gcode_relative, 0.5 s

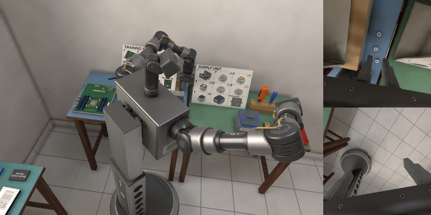R 401 -490 1212, 0 0 -100, 0 -100 0, 110. L 587 294 947, -1 2 -100, 72 -70 -3, 21. Base. Camera -422 -629 2129, 45 52 -73, 79 -61 4

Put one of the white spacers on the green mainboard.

T2 G91 G1 X20.8 Y25.5 Z-34.8 A-0.1 B0.4 C-0.3 S21.0
